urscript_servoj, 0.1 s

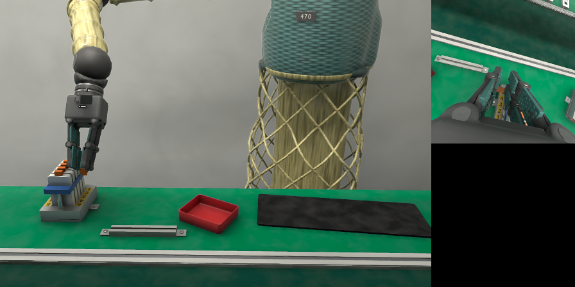R joints 81 64 78 104 61 40 33, 814 -359 899, 54 19 -82, 34 -94 1, 17. Torso joints 748. Base. Camera 1419 215 1257, -86 -36 -37, -38 92 0
servoj([1.4160, 1.1210, 1.3558, 1.8107, 1.0648, 0.6972, 0.5838])
rq_move(217)
set_torso([0.748])
set_base([0.000, 0.000, 0.0000])

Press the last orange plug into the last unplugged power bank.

servoj([1.4509, 1.1922, 1.3353, 1.8255, 1.1557, 0.6848, 0.4640])
rq_move(235)
set_base([0.000, 0.000, 0.0002])
